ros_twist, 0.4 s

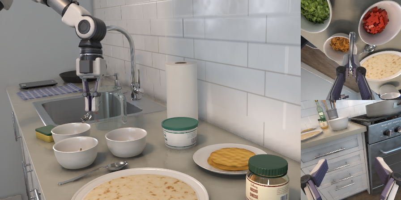R 571 -314 924, 85 52 -9, 50 -85 -16, 96. L 497 408 1071, 3 -22 -97, 99 12 1, 5. Camera 997 -434 1313, -35 91 -23, 94 35 -5

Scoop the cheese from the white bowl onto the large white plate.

right_twist: {linear: {x: 0.000, y: -0.001, z: 0.000}, angular: {x: 0.00, y: 0.00, z: 0.00}}
right_gripper: {position: 0.096}
left_twist: {linear: {x: -0.059, y: -0.055, z: -0.008}, angular: {x: 0.19, y: 0.00, z: -0.22}}
left_gripper: {position: 0.000}
